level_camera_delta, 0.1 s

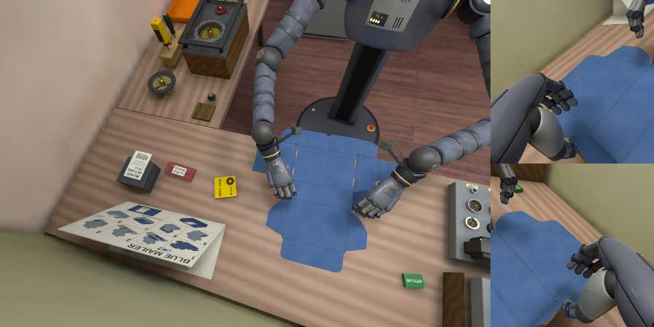R 64 835 260, 26 95 -18, 19 -23 -95, 44, tips 5 16 123, 21 75 126, 4 75 125, -12 75 122, -28 77 109. L 291 838 203, -31 95 -3, 62 23 75, 49, tips -4 -11 122, 21 -75 125, 4 -75 126, -12 -75 122, -28 -77 109. Base. Camera 929, -10 91 39, 99 11 0

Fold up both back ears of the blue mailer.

R532538489501500497489t521511500i500499500m500499500r500500500l500500500 L463535509502499502484t531483501i500500500m500500500r500500500l500500500 B500500500
